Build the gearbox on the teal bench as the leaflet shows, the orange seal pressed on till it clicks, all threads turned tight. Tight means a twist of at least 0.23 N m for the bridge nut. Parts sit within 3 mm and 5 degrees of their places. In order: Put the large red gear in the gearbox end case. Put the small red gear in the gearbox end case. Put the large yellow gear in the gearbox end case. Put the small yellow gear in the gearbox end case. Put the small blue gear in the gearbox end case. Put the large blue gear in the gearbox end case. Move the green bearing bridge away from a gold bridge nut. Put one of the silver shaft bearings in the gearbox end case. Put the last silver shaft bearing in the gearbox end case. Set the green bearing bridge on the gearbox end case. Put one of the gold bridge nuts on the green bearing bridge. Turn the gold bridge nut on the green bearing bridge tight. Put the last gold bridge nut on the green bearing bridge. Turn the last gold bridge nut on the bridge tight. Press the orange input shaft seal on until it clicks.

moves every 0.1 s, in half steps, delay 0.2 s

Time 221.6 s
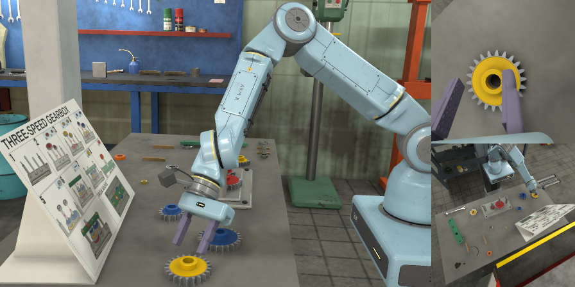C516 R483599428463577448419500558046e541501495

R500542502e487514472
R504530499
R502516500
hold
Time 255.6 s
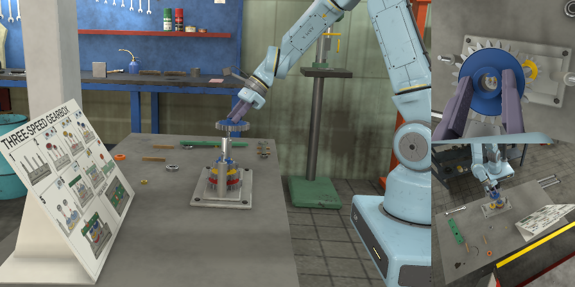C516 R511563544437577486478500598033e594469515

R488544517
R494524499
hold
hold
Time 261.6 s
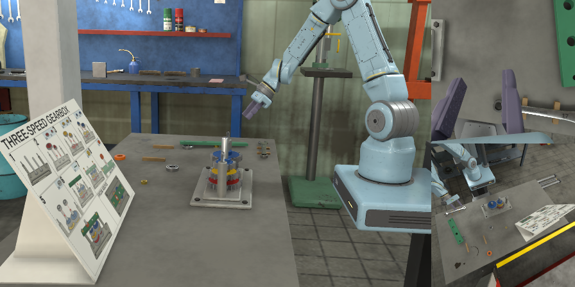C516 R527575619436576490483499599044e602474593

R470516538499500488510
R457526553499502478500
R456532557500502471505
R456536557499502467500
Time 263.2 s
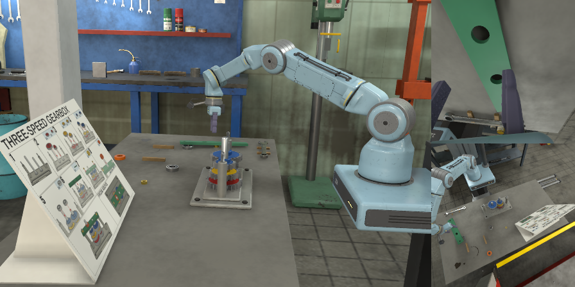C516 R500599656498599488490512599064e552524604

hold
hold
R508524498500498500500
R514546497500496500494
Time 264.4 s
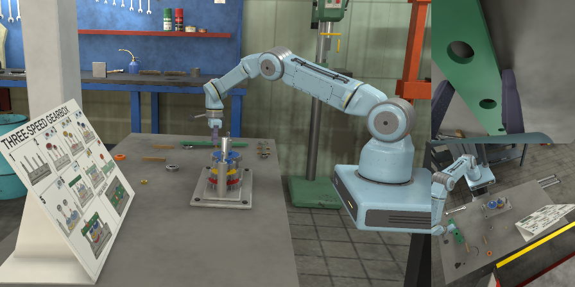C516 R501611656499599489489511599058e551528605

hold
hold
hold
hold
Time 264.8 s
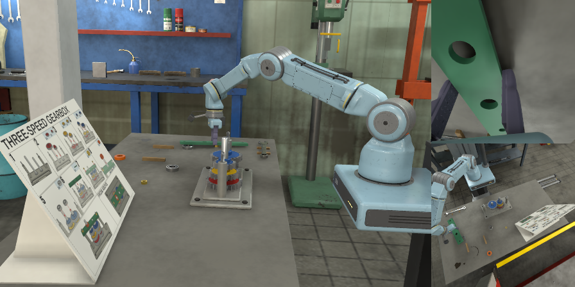C516 R501611656499599489489511599052e551528605

hold
R499480486502500500500
R497464468504500499500
R494464438508500500500
R493482413510502500500
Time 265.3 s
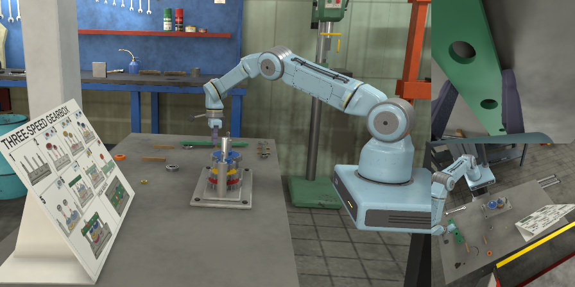C516 R501610655499599489489511599051e551526604

R492500403512502497500
R494512409510502498500e486462431
R495520431506500499500e490480455
R498520453502500500500
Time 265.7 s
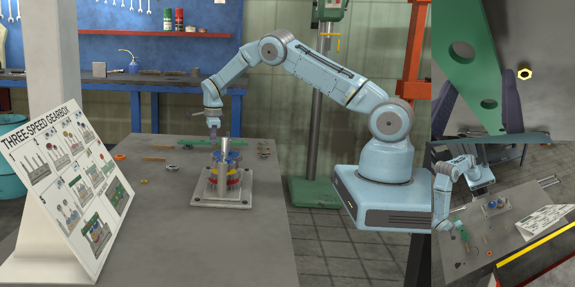C516 R499606639499600497490503599051e548513589

R499512478
R500504492500500500500
R500498500
hold
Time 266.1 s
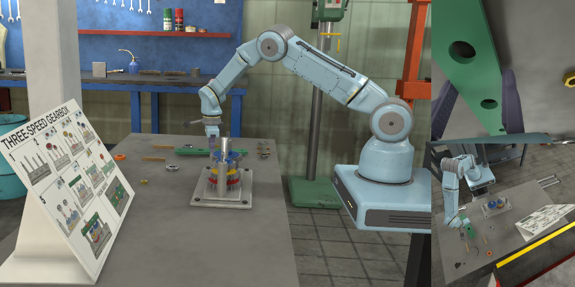C516 R498610628500600500490500599051e546511582

hold
R502506502500500500500
R502514500502500500510
R502512500
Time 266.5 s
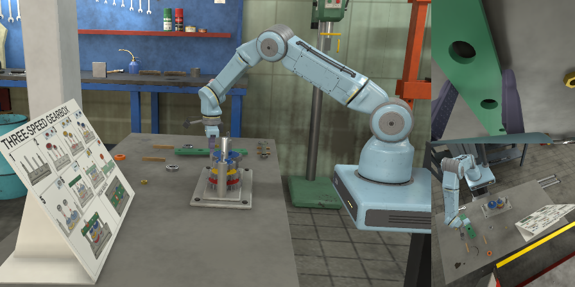C516 R498610628500600500490500599051e546511582

hold
hold
hold
hold
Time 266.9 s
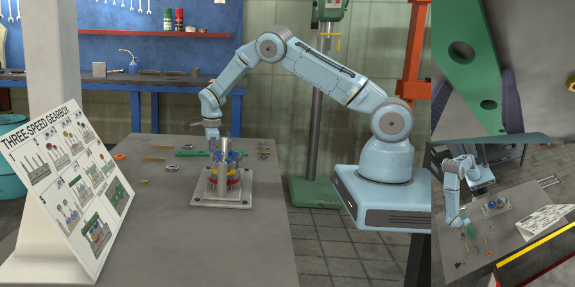C516 R499612628500600502490498599062e545512582

hold
hold
R500500498
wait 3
R500498502
R499494504
R499478504
R498464502500498500500
R495460503500486500500
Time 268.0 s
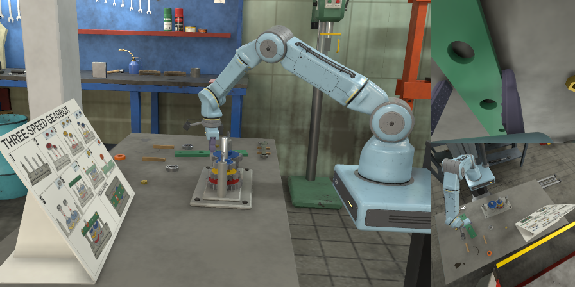C516 R499612628500600501490499599062e545512582

R487468505500470500497
R479480507500450500500
R475490506500434498497
R471498507500418498500
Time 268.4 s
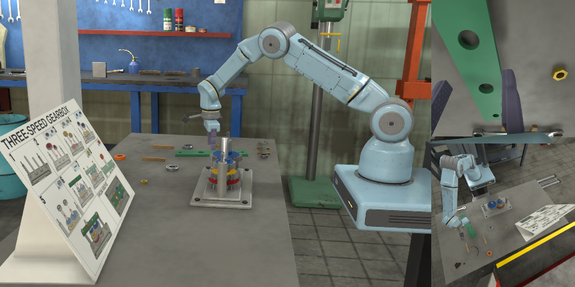C516 R497604629500600501479499598060e548508582

R469500507500410500500
R469500507500406500500
R469500507500406498497
R469500507500406500500
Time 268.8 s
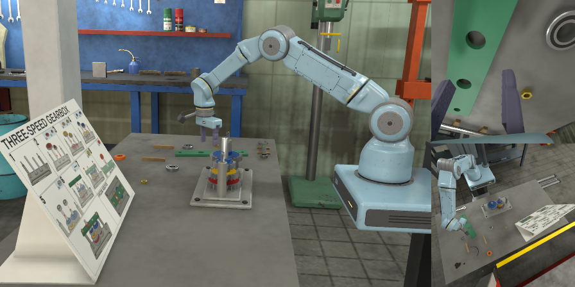C516 R491603630500600501428499570057e548512587

R471500507498406500500
R471498509498406500500
R471500507500406500500
R471498507500410500500
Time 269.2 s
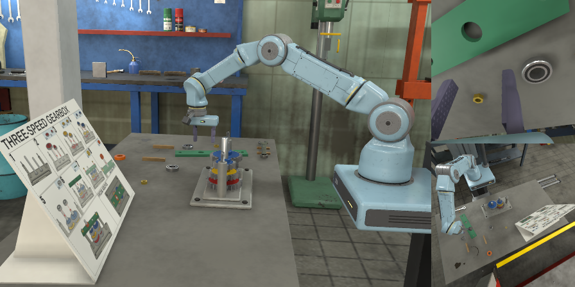C516 R485603632500600501400500506054e548517593

R470498505500416500500
R473502506500428500500
R475504506500440500500
R475508508498460500500
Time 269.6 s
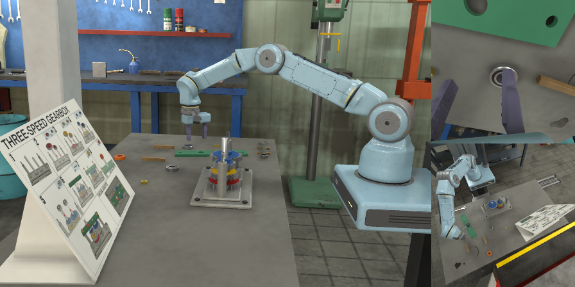C516 R479602633500600500414500449054e546525597

R477512505500476500500
R486508503500490500500
R496502501
hold
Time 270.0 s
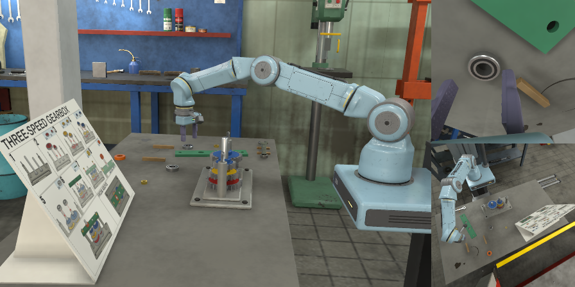C516 R473604635501600500440500420054e543535598

hold
R501518504
R504536509
R506542509
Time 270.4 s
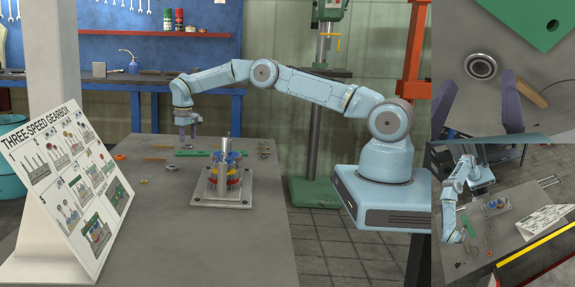C516 R472604635501600500442500419054e543536598

R506530507
R503514503
R500506500
hold
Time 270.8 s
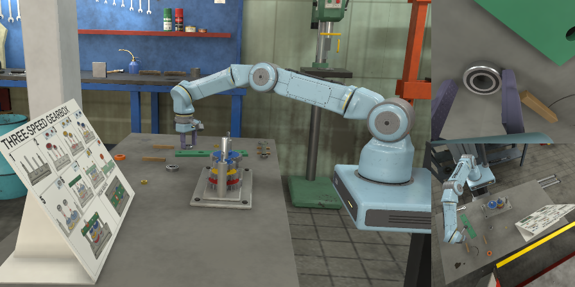C516 R473611637501600500442500419054e543540599

R500500500500500500476
R500500500
hold
hold
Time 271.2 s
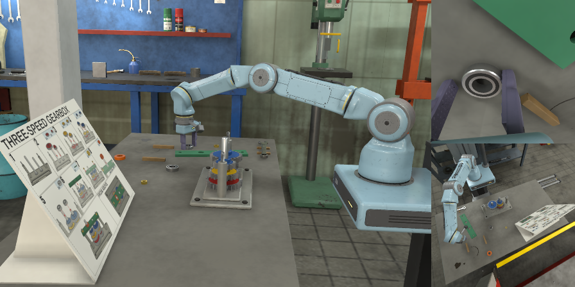C516 R473612637500600500442500419054e543540599

hold
hold
hold
hold
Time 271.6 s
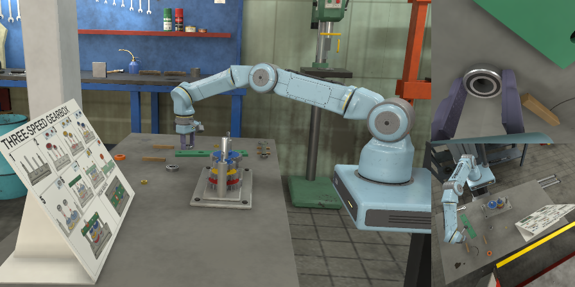C516 R473612637500600500442500419040e543540599

R502476491
R505454478
R514444454e520418487
R520452428
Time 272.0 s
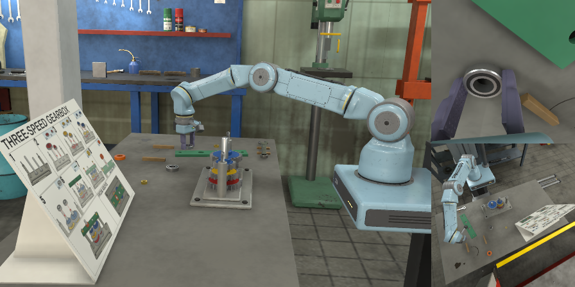C516 R474612636501600500442500419040e543538599

R525456412
R526460406500498500500
R526462406
R527462404
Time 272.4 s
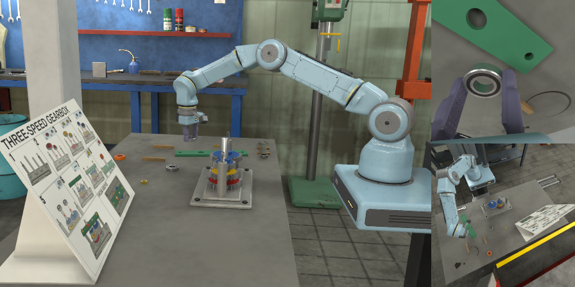C516 R477600622500600500442500419040e547518594

R527464402
R527464402
R527466404
R527464404
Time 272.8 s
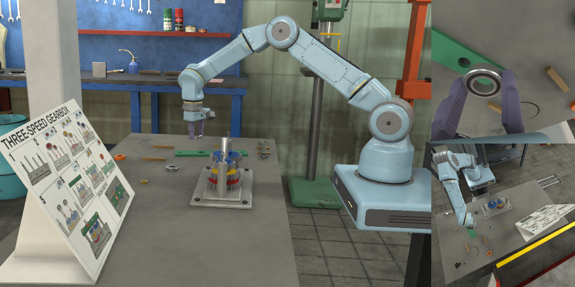C516 R483592601500600500442500418040e553502583

R527464404
R527464404e527458455
R527462404e527462457
R526462406
